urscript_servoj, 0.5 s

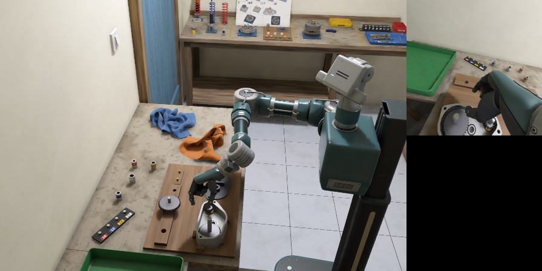R joints 89 9 -91 107 -137 77 -63, 495 211 145, 7 44 -89, 100 -8 4, 22, tips 15 21 124, 15 72 126, 6 44 73, -10 40 66, -22 40 59. Torso joints 601. Base. Camera 273 1161 1128, 18 -79 -58, -98 -21 -1
servoj([1.5573, 0.1625, -1.5929, 1.8725, -2.3847, 1.3429, -1.1014])
rq_move(197)
set_thumb([0.015, 0.021, 0.124])
set_index([0.015, 0.072, 0.126])
set_middle([0.006, 0.044, 0.073])
set_ring([-0.010, 0.040, 0.066])
set_little([-0.022, 0.040, 0.059])
set_torso([0.601])
set_base([0.000, 0.000, 0.0000])

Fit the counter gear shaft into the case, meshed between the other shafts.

servoj([1.5319, 0.2798, -1.6173, 1.6983, -2.3999, 1.2500, -1.1667])
rq_move(198)
set_middle([0.006, 0.044, 0.074])
set_little([-0.021, 0.039, 0.060])
set_base([0.000, 0.000, -0.0002])
